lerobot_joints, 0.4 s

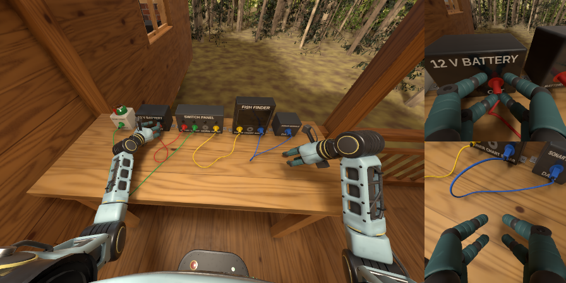R joints 10 26 8 122 42 -103 76, 479 -278 116, 45 24 -86, 47 -88 0, 20, tips 19 -18 131, 19 18 131, -19 18 131, -19 -18 131. L joints 13 13 12 85 41 -35 56, 660 351 64, 94 -10 -32, -11 -99 -1, 23, tips 19 20 131, 19 -20 131, -19 -3 128, -19 15 132. Torso joints 707. Base. Camera 127 6 566, 67 5 -74, 8 -100 0
{"right_j1.pos": 10.3, "right_j2.pos": 25.6, "right_j3.pos": 7.6, "right_j4.pos": 122.2, "right_j5.pos": 41.7, "right_j6.pos": -103.0, "right_j7.pos": 76.4, "right_grip.pos": 18, "right_thumb_x.pos": 18.6, "right_thumb_y.pos": -18.3, "right_thumb_z.pos": 131.5, "right_index_x.pos": 18.6, "right_index_y.pos": 18.3, "right_index_z.pos": 131.1, "right_middle_x.pos": -18.6, "right_middle_y.pos": 18.3, "right_middle_z.pos": 131.2, "right_ring_x.pos": -18.6, "right_ring_y.pos": -18.2, "right_ring_z.pos": 130.9, "left_j1.pos": 13.5, "left_j2.pos": 12.6, "left_j3.pos": 11.9, "left_j4.pos": 85.3, "left_j5.pos": 41.4, "left_j6.pos": -35.4, "left_j7.pos": 56.2, "left_grip.pos": 21, "left_thumb_x.pos": 18.6, "left_thumb_y.pos": 19.8, "left_thumb_z.pos": 131.2, "left_index_x.pos": 18.6, "left_index_y.pos": -19.8, "left_index_z.pos": 130.6, "left_middle_x.pos": -18.6, "left_middle_y.pos": -2.8, "left_middle_z.pos": 128.4, "left_ring_x.pos": -18.6, "left_ring_y.pos": 14.7, "left_ring_z.pos": 132.0, "t1.pos": 707.4, "forward.pos": 0.0, "left.pos": 0.0, "turn_left.pos": 0.0}

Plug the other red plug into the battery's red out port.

{"right_j1.pos": 10.4, "right_j2.pos": 25.6, "right_j3.pos": 7.6, "right_j4.pos": 122.1, "right_j5.pos": 41.7, "right_j6.pos": -103.0, "right_j7.pos": 76.4, "right_grip.pos": 18, "right_thumb_x.pos": 18.6, "right_thumb_y.pos": -18.2, "right_thumb_z.pos": 131.5, "right_index_x.pos": 18.6, "right_index_y.pos": 18.5, "right_index_z.pos": 131.0, "right_middle_x.pos": -18.6, "right_middle_y.pos": 18.9, "right_middle_z.pos": 131.0, "right_ring_x.pos": -18.6, "right_ring_y.pos": -18.4, "right_ring_z.pos": 131.1, "left_j1.pos": 12.3, "left_j2.pos": 12.3, "left_j3.pos": 12.0, "left_j4.pos": 86.5, "left_j5.pos": 41.8, "left_j6.pos": -34.7, "left_j7.pos": 55.9, "left_grip.pos": 21, "left_thumb_x.pos": 18.6, "left_thumb_y.pos": 19.2, "left_thumb_z.pos": 131.2, "left_index_x.pos": 18.6, "left_index_y.pos": -19.2, "left_index_z.pos": 130.4, "left_middle_x.pos": -18.6, "left_middle_y.pos": 10.2, "left_middle_z.pos": 121.4, "left_ring_x.pos": -18.6, "left_ring_y.pos": -1.5, "left_ring_z.pos": 126.0, "t1.pos": 707.3, "forward.pos": 0.1, "left.pos": 0.0, "turn_left.pos": 0.0}
